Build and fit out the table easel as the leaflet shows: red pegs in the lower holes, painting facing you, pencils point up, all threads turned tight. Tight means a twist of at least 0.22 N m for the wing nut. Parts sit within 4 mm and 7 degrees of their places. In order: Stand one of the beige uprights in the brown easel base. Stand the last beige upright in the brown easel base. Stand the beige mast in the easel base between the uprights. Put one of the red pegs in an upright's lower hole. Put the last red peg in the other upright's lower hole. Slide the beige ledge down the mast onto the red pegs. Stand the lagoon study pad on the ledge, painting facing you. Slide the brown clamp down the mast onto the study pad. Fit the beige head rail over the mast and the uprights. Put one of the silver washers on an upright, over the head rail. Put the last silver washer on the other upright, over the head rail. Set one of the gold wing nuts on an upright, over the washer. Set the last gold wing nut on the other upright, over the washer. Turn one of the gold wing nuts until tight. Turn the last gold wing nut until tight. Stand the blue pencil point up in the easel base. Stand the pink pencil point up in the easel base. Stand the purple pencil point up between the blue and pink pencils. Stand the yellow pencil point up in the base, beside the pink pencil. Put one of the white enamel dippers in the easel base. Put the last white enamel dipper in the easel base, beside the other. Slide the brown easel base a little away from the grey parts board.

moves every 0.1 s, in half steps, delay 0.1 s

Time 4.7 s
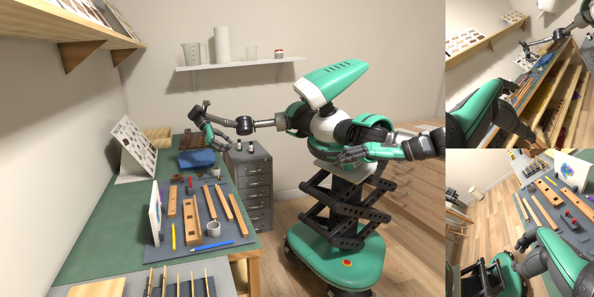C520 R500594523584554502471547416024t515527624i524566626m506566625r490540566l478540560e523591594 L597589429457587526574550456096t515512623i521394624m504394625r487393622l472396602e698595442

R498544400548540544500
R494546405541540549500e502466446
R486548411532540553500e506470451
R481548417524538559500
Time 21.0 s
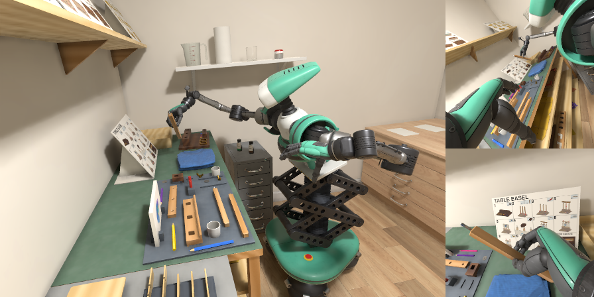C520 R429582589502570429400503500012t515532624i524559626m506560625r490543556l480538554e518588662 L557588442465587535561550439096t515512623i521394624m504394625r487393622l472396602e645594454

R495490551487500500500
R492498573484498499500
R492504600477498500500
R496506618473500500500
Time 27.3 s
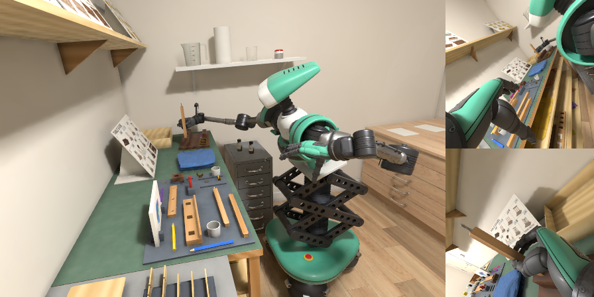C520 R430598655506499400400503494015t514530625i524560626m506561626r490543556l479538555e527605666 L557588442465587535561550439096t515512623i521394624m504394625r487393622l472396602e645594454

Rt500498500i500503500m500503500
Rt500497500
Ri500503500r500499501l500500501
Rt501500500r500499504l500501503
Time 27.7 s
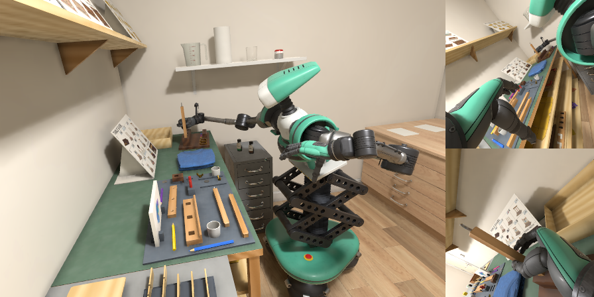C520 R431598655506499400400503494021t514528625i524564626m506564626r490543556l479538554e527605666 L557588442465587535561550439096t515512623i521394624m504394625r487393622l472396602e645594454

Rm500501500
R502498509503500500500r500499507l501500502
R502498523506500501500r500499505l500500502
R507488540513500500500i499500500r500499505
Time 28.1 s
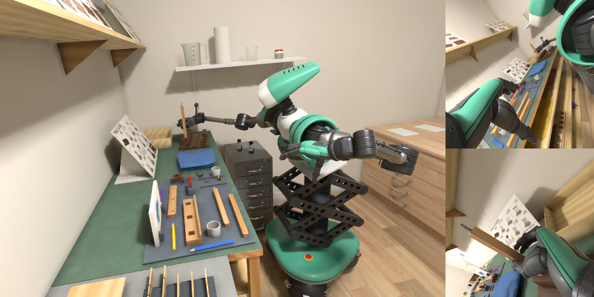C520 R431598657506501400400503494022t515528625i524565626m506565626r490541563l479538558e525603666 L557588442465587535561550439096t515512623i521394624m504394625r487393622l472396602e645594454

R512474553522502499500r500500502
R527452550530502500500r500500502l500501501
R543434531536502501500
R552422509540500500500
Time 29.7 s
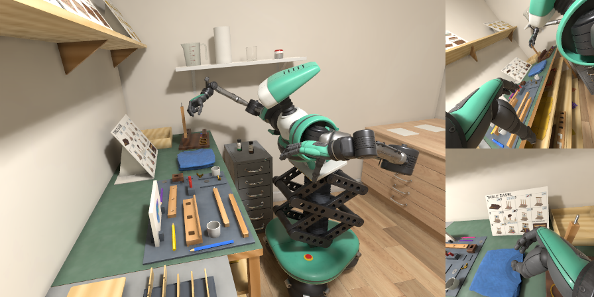C520 R454579616502571429400505502022t515528625i523565626m506565626r490541566l478539559e546586680 L557588442465587535561550439096t515512623i521394624m504394625r487393622l472396602e645594454

R492556426497502500500
R500542433
R506524448
R509512461
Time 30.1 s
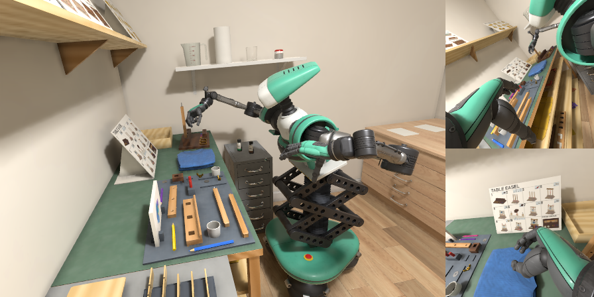C520 R454588602502570429400505502022t515528625i523565626m506565626r490541566l478539559e544588679 L557588442465587535561550439096t515512623i521394624m504394625r487393622l472396602e645594454

R507502480
R504500492501500502500
hold
hold
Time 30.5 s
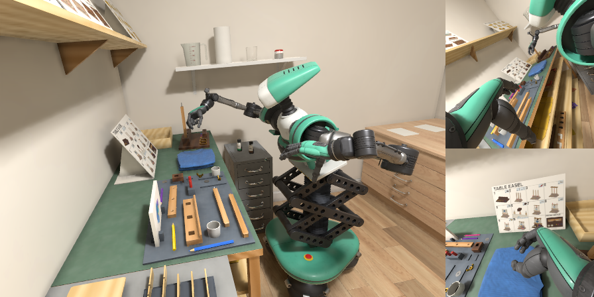C520 R455588600501570429400504502022t515528625i523565626m506565626r490541566l478539559e543589678 L557588442465587535561550439096t515512623i521394624m504394625r487393622l472396602e645594454

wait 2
R502496499 L502496499
R503484500e503488500 L503488500e486530488
R503468500498500501500e503476498 L504474502e473544480
R504452502500500503500e505464496 L504458502500500503500e468534477
R506446501e500466493 L504448499e466514478
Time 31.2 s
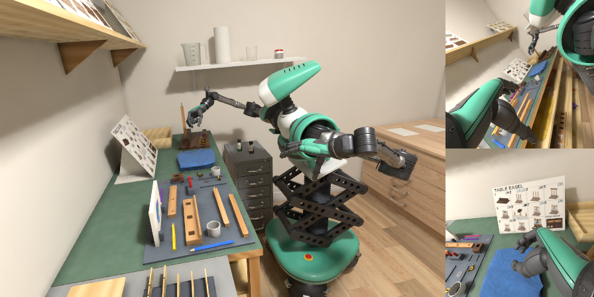C520 R455585600501570429400504502022t515528625i523565626m506565626r490541566l478539559e543587678 L557585442464587535561550439096t515512623i521394624m504394625r487393622l472396602e643599452

R503444500e494468489 L503444500e464500479
R500446500e494466489 L500446500e471486484
R500452500500500500500e498464491 L500452500e480478490
R500458500e502464493 L500458500e485476494
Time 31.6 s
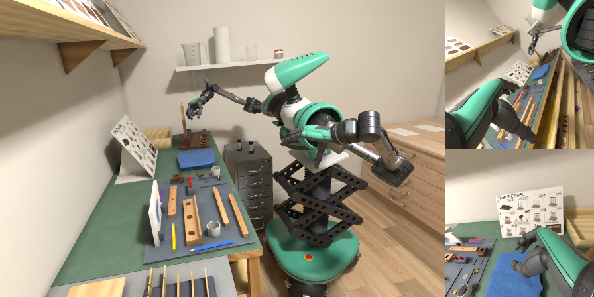C520 R456572600501570429400503502022t515528625i523565626m506565626r490541566l478539559e543578676 L558573442464586535561550439096t515512623i521394624m504394625r487393622l472396602e635598447

R500460500e501466492 L500458500e486474495
R500458500e501464492 L500458500e485472496
R500458500e501464492 L500456500e485470496
R500460500e503464490 L500460500e489470498
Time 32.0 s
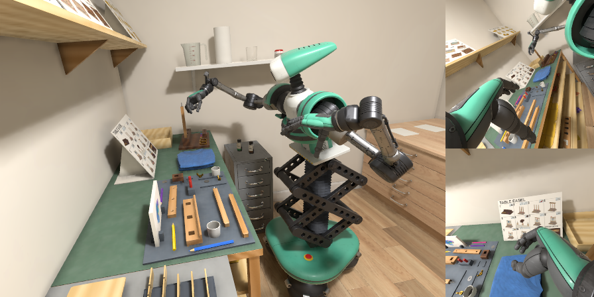C520 R456565600501570429400503502022t515528625i523565626m506565626r490541566l478539559e543573675 L558566442464586535561550439096t515512623i521394624m504394625r487393622l472396602e633594446

R498460501e502464489 L498458501e486468498
R497458500e502462489 L497456500e484468499
R499458498e500462487 L497456500e482466499
R499460498e500464487 L499458498499500498500e483468500
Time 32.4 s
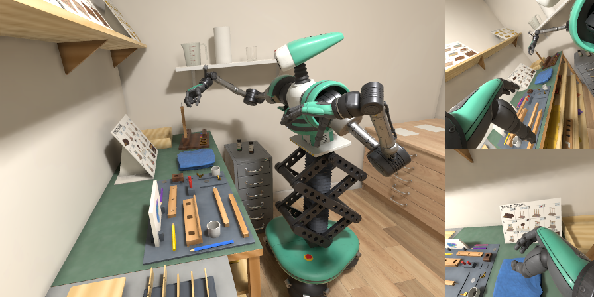C520 R456555600501570429400503502022t515528625i523565626m506565626r490541566l478539559e543563672 L558556442464586535561550439096t515512623i521394624m504394625r487393622l472396602e629586446

R497462500e500468487 L498460501e480470503
R497472502500500497500e503470488 L497468500e480476507
R497486500e502484489 L497482500e478490507
R497498500e500498493 Le479502506
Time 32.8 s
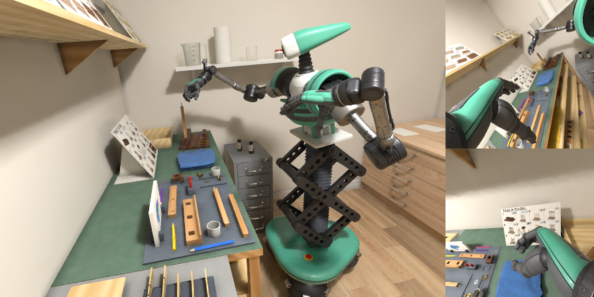C520 R455549600502570429400504502022t515528625i523565626m506565626r490541566l478539559e544557670 L557549442464587535561550439096t515512623i521394624m504394625r487393622l472396602e625581447

Re498508497
hold
L500498500
R503494500 L501496502500500500500
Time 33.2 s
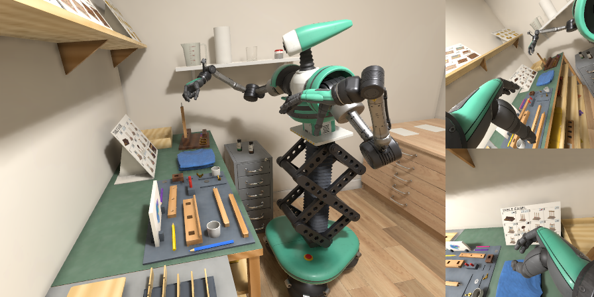C520 R455549600502570429400505502022t515528625i523565626m506565626r490541566l478539559e543558669 L557549442465587535561550438096t515512623i521394624m504394625r487393622l472396602e623582447

hold
B503504507
B509513523
B515525542
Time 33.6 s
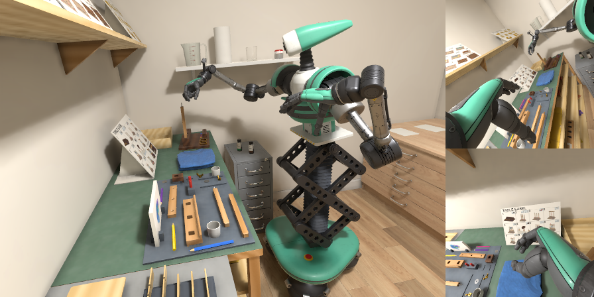C520 R455549599502570429400505502022t515528625i523565626m506565626r490541566l478539559e543558669 L558548442464587534562550439096t515512623i521394624m504394625r487393622l472396602e624582446

B520534557
B523538564
L501502492 B523538565
B519534557
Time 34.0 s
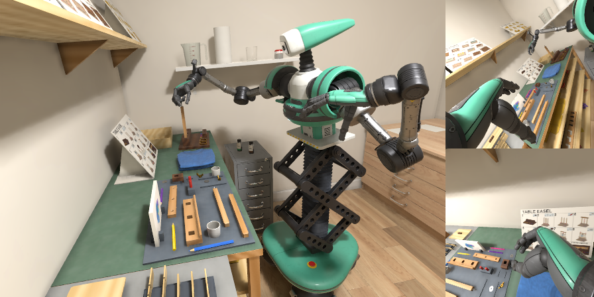C520 R446549562512570430401505487022t515528625i523565626m506565626r490541566l478539559e523558645 L570549422460587529570550448096t515512623i521394624m504394625r487393622l472396602e635582436

L503494508500500500500 B515525543
B508513523
hold
hold
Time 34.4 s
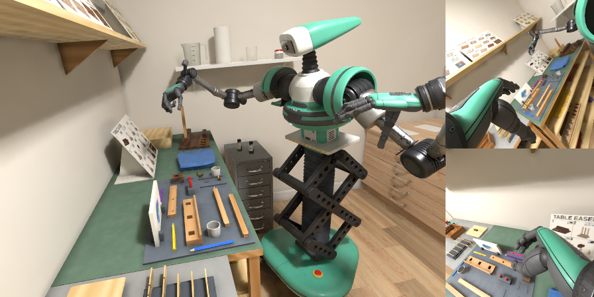C520 R443549530521571432403505475022t515528625i523565626m506565626r490541566l478539559e509558622 L584549406457587525576550458096t515512623i521394624m504394625r487393622l472396602e647582429

L502496509
hold
hold
hold
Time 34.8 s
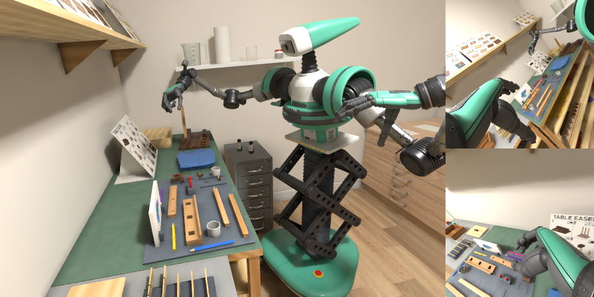C520 R443549531521570432403505475022t515528625i523565626m506565626r490541566l478539559e509558622 L584549407457587524576550457096t515512623i521394624m504394625r487393622l472396602e647582429

hold
hold
hold
hold
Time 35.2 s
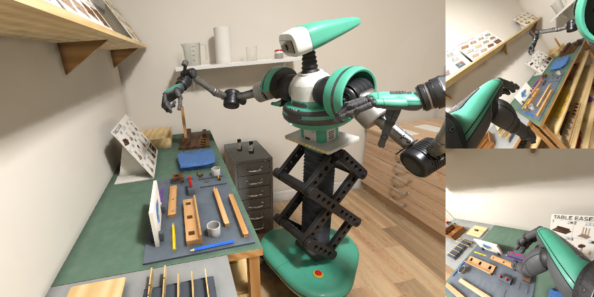C520 R443549531521570432403505475022t515528625i523565626m506565626r490541566l478539559e509558622 L584549407457587524576550457096t515512623i521394624m504394625r487393622l472396602e646582429

R506506488503500500500t500497500i500503500m501503500
R513514478507500502500t500496500i500504500m501504500
R523528463510500503500m500503500
R529544451510500503500
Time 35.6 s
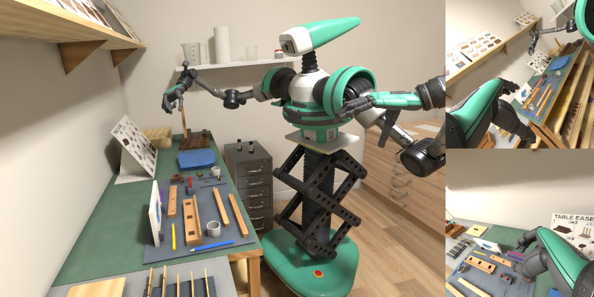C520 R444550529520572433403505475027t515526625i523568626m507568626r490541566l478539559e509559621 L584549407457587524576550457096t515512623i521394624m504394625r487393622l472396602e646582429

R538564437511500502500
R542578426514502502500
R547584420516502505500
R550584420516500505500
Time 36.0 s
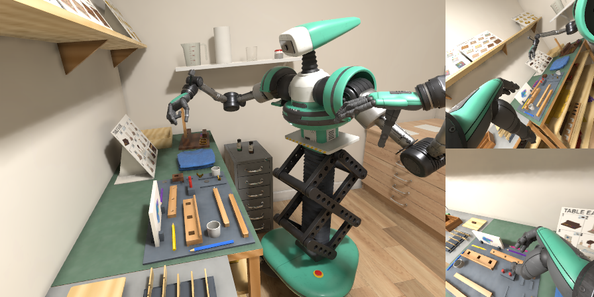C520 R452565516518578440403505476030t515524625i523569626m506569626r490541566l478539559e507564616 L584549407457587524576550457096t515512623i521394624m504394625r487393622l472396602e646582429

R550582420519500506500
R550582420521502504500
R549580419522502506500
R552582419522502506500
